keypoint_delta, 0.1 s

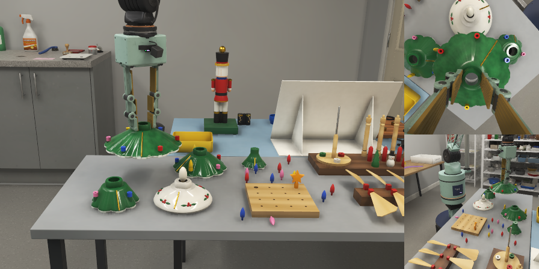R -166 318 1135, -1 100 1, -82 0 -58, 44. Base. Camera 513, 0 30 95, 100 -1 0

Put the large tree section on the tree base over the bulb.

R538496462498500485507500506 B500500500
